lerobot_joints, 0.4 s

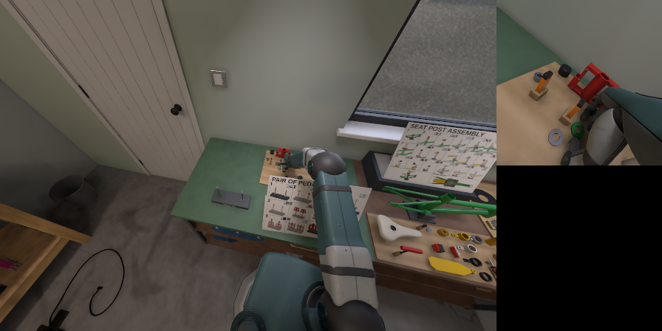R joints -21 71 72 -2 10, 700 272 5, -1 11 -99, 97 23 2, 20, tips 17 23 106, 17 72 108, 6 43 74. Torso joints 713. Base. Head 25 52. Camera 8 205 858, 56 26 -79, 42 -91 0
{"j1.pos": -21.3, "j2.pos": 71.1, "j3.pos": 72.3, "j4.pos": -1.7, "j5.pos": 9.9, "grip.pos": 21, "thumb_x.pos": 16.7, "thumb_y.pos": 22.7, "thumb_z.pos": 106.1, "index_x.pos": 16.7, "index_y.pos": 71.6, "index_z.pos": 107.6, "middle_x.pos": 6.3, "middle_y.pos": 43.4, "middle_z.pos": 74.1, "t1.pos": 713.0, "forward.pos": 0.0, "left.pos": 0.0, "turn_left.pos": 0.0, "pan.pos": 25.0, "tilt.pos": 52.0}

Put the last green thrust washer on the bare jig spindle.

{"j1.pos": -21.4, "j2.pos": 71.1, "j3.pos": 72.4, "j4.pos": -1.9, "j5.pos": 9.9, "grip.pos": 11, "thumb_x.pos": 17.2, "thumb_y.pos": 27.9, "thumb_z.pos": 106.2, "index_x.pos": 17.4, "index_y.pos": 62.6, "index_z.pos": 107.6, "middle_x.pos": 6.3, "middle_y.pos": 43.3, "middle_z.pos": 73.8, "t1.pos": 712.9, "forward.pos": -0.1, "left.pos": 0.0, "turn_left.pos": 0.0, "pan.pos": 24.9, "tilt.pos": 52.0}
